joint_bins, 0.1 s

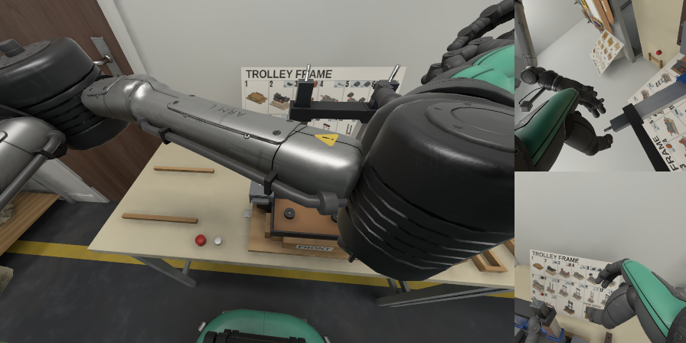R joints 125 88 -78 115 105 -63 44, 503 -274 1116, 15 57 -81, 99 -6 14, 44, tips 15 17 124, 24 76 125, 6 76 125, -10 40 66, -21 39 59. L joints 111 10 -82 128 16 -82 1, 431 -160 1098, 100 1 -10, -1 100 -2, 38, tips 15 -20 125, 24 -73 125, 7 -74 126, -10 -40 66, -21 -39 60. Torso joints 158. Base. Head 5 35. Camera 190 8 1195, 66 7 -75, 9 -100 -2

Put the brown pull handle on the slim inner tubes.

129 128 129 128 128 127 128 117 128 128 128 128 128 128 128 128 128 128 128 128 128 128 128 137 129 124 128 133 130 135 102 128 128 128 128 128 128 128 128 128 128 128 128 128 128 128 127 128 128 128 128 128
